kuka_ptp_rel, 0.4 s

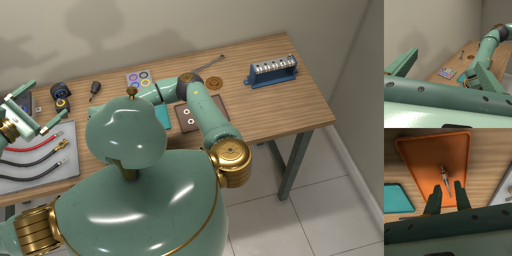R joints 91 5 -97 95 -145 100 -122, 460 53 52, 26 2 -96, -8 100 0, 25. L joints 36 51 4 140 -109 62 -38, 423 164 380, 55 -83 -7, -78 -48 -40, 110. Torso joints 306. Base. Camera -338 -39 1186, 54 -14 -83, -34 -94 -6

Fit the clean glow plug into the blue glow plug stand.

R: PTP_REL {A1 -0.84, A2 0.06, A3 -4.20, A4 0.65, A5 0.24, A6 -4.36, A7 4.61}
L: PTP_REL {A1 0.00, A2 0.01, A3 0.05, A4 0.01, A5 0.03, A6 0.01, A7 0.00}
